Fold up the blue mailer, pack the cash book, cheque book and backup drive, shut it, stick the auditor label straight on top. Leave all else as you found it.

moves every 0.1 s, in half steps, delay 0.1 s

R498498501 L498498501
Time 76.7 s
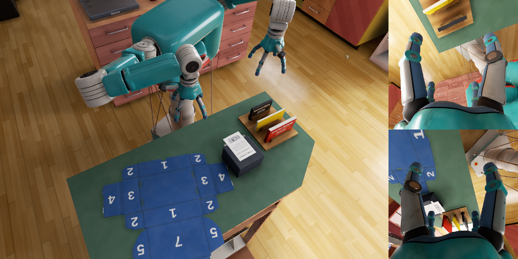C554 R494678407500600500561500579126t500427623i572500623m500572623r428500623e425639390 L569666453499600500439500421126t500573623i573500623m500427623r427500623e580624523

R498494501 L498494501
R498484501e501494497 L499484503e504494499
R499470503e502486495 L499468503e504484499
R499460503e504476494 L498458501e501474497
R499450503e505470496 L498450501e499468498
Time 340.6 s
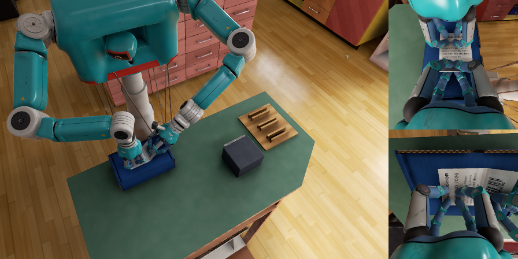C554 R443712369499600499595501470021t500479620i514500619m500514619r486500619e372661373 L458709380430562464429445543005t500509622i509500622m500491624r492500623e540639443

Ri505500502m500505502r495500502 L500488500t500512501i512500500m500486499r485500499
Rt500499502i506500503m500506503r494500503 Lt500518501i518500500m500477498r477500498
Rm500507503 L501490504t500514501i515500501m500483500r476500498
Rt500498502i506500503r494500503 Li510500501m500491501r478500499
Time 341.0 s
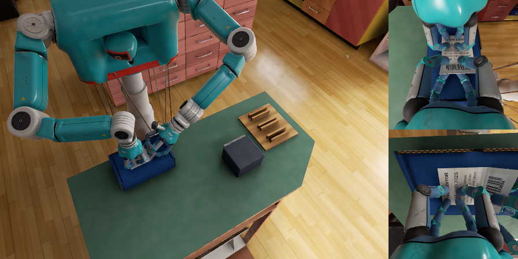C554 R444711369499600499595501470022t500479621i516500620m500515620r484500620e372661373 L459708379430562463429445543034t500523623i522500622m500476622r480500622e540638442

Rm500507503 Lt500503500m500498501r483500499
Rt500497502i506500502r493500503 Lr486500500
Rm500507503 L497498510503500501500t500501500r487500501
hold
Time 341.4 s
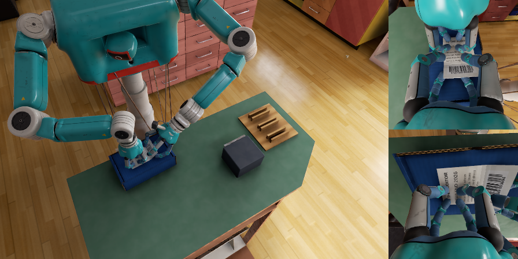C554 R444711369500600499595500470023t500480621i517500620m500516620r484500620e372661373 L459707379430561463429445543044t500528623i528500623m500471623r469500620e540638442

L496498508r490500502
Lr491500503
L506498511
Ri506500503m500507503 L516496516r493500503
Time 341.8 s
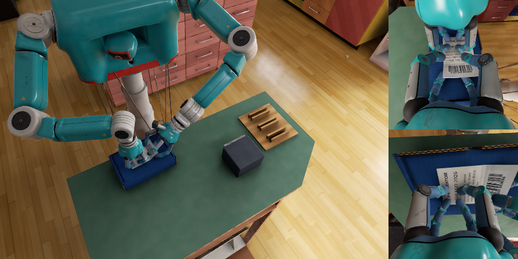C554 R444711369500600499595500470023t500480621i518500620m500516620r483500620e372661373 L459707379430561463428445543044t500529623i528500623m500471623r467500622e541637442

Rr493500503 L532494525r495500502
L550488527r500500501
Rm500507503 L564482531r506500500
R497518497 L574474538r508500499e558484564
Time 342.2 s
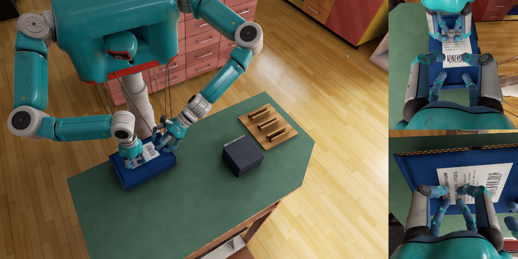C554 R444711369500600499595500470023t500480621i518500620m500517620r483500620e372661373 L467706385430561463429444543044t500529623i528500623m500471623r463500624e547637448

R499500498t500496502 L585462545503500497500r507500499
R504482499 L590452545504500492500
R520474510 L585444545504502492500
R539476522i503500501m500503501r497500501 L574442542504502492500
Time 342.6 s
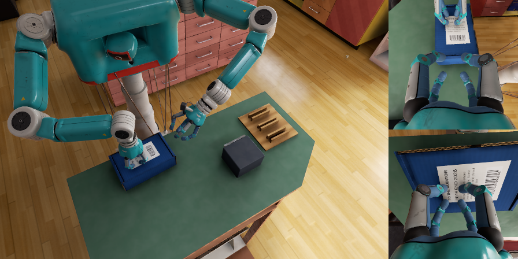C554 R445709369500600499595500470032t500476623i523500623m500522622r478500623e372660373 L486697394432564464427446541044t500529623i528500623m500471623r471500624e559630462

R550488529 L543462527
R532498519i501500500 L513486508
R510500505m500501500
hold
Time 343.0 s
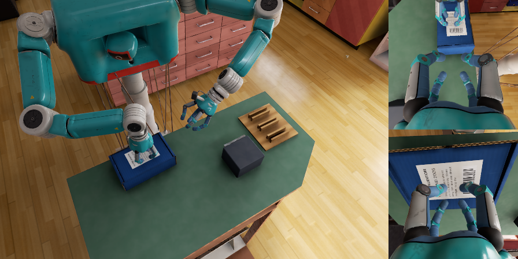C554 R453708373499600499595500470035t500476623i525500623m500524623r476500623e381660374 L494691398434567466426447541044t500529623i528500623m500471623r471500623e564624472

hold
R510498509 L499496504
R518502515502500499500 L499496504
R517512513
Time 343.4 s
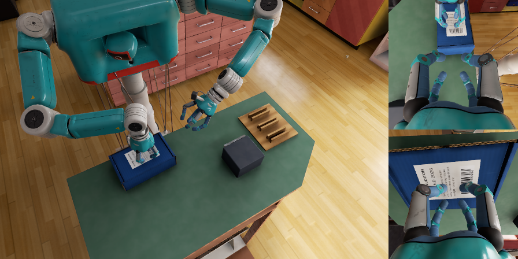C554 R455708374500600499595500470035t500476623i525500623m500525623r476500623e382660374 L494691398434567466426447541044t500529623i528500623m500471623r471500623e564624472

R509520507 L499498503
R501522504
R499520503
R499520503m500501501r499500501
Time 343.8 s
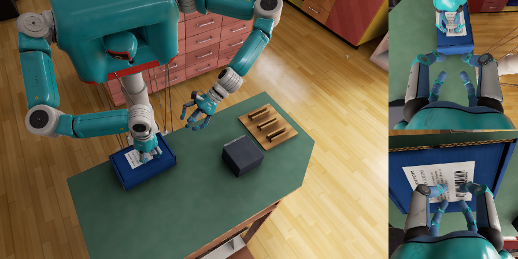C554 R457711375500600499595499470035t500476623i525500623m500524622r476500622e384661375 L493691399434567466426447541044t500529623i528500623m500471623r471500623e564624472

R499520503
hold
Rr498500502
Rm500502502
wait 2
Rm500503502r497500502
Ri501500501m500503503 L501500497
Rr497500503 L503500497
hold
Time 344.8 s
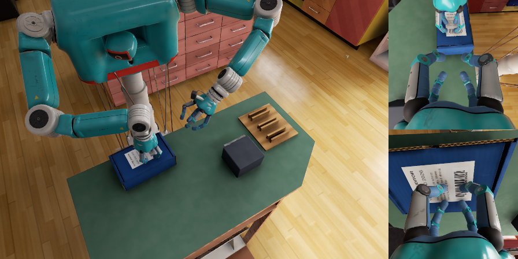C554 R457711375501600499595499470034t500476623i524500623m500524622r476500622e384661375 L493691399434567466426447541044t500529623i528500623m500471623r471500623e564624472

Rm500504503r496500503
Rm500505503
hold
R498512505m500506503
R499496509r495500503
R501490516r495500502
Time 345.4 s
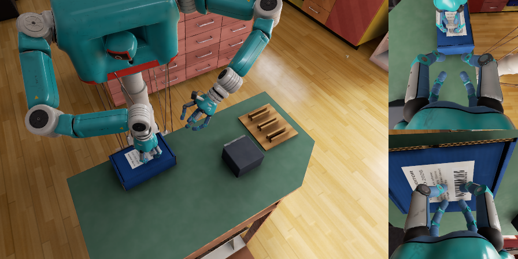C554 R457710375501600498595499469034t500476623i525500623m500523623r476500623e384661375 L494691398434567466426447541044t500529623i528500623m500471623r471500623e564624472

R504492524m500505501r496500501
R504502524m500502500r500500499
R503514514m500498498r502500498
R499520504m500497498r503500498
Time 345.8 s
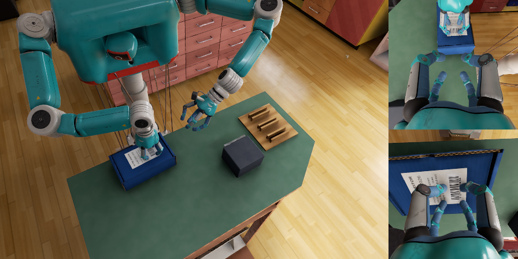C554 R458710379500600500595500470039t500476623i525500624m500528625r472500625e385662376 L494691398434567466426447541044t500529623i528500623m500471623r471500623e564624472

R497522503m500497499
R495520504r502500500
R495520504
Ri499500500r503500501
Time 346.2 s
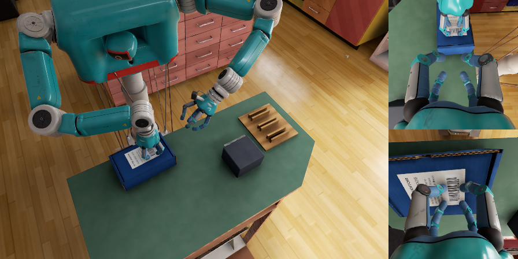C554 R458711379501600499595498470037t500476623i525500623m500526623r474500623e385662376 L494691398434567466426447541044t500529623i528500623m500471623r471500623e564624472

Rm500497501
Rm500496501
R495510504
R495492504r503500501
R485464499r503500500
R471428491m500499500r501500500
R446416485i501500500m500501500r499500500e454442465
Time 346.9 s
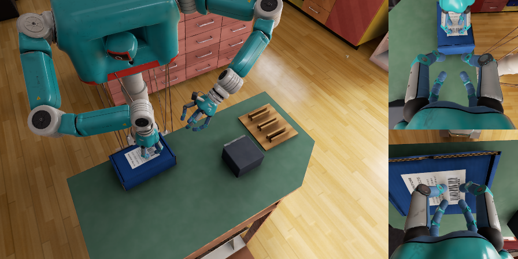C554 R457708379500600500595500470034t500476623i524500623m500523624r477500624e385661375 L494691398434567466426447541044t500529623i528500623m500471623r471500623e564624472

R417424476e424426458
R397438470m500502500e400432467 L498498501
R383450468e384452483
R378462470
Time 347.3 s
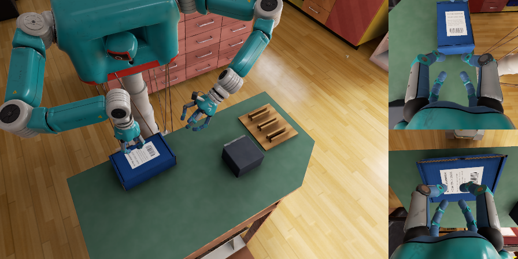C554 R441692374500600500595500470035t500476623i525500623m500524624r476500624e369648368 L494691398434567466426447541044t500529623i528500623m500471623r471500623e564624472

R373474476
R401482483
R453490493
R491496499
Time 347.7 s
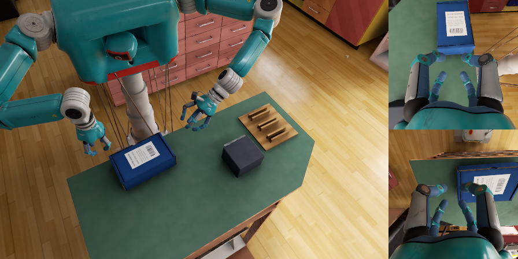C554 R416686369501600500595499470036t500476623i525500623m500525624r476500624e344642370 L493691398434567466426447541044t500529623i528500623m500471623r471500623e564624472

hold
hold
hold
hold
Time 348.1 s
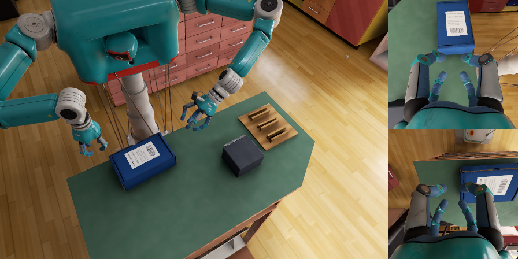C554 R415686368500600500595500470036t500476623i525500623m500525624r476500624e343641370 L494691398434567466426447541044t500529623i528500623m500471623r471500623e564624472

hold
hold
hold
hold
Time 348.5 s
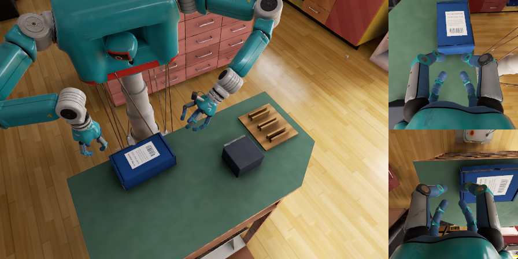C554 R415686368500600500595500470036t500476623i525500623m500525624r476500624e343641370 L494691398434567466426447541044t500529623i528500623m500471623r471500623e564624472

hold
hold
hold
hold
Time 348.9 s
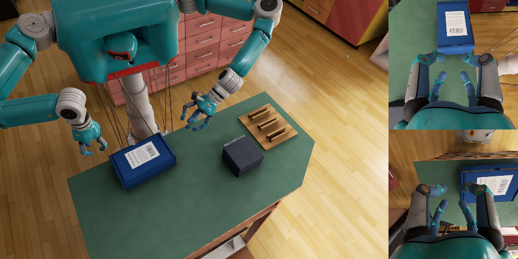C554 R415686368500600500595500470036t500476623i525500623m500525624r476500624e343641370 L494691398434567466426447541044t500529623i528500623m500471623r471500623e564624472

hold
hold
hold
hold
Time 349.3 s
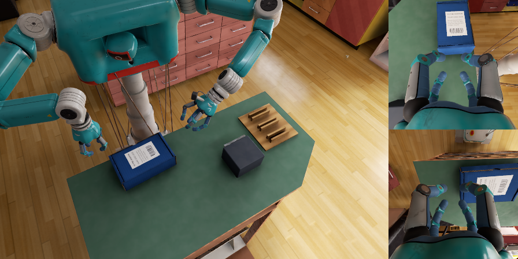C554 R415686368500600500595500470036t500476623i525500623m500525624r476500624e343641370 L494691398434567466426447541044t500529623i528500623m500471623r471500623e564624472

done
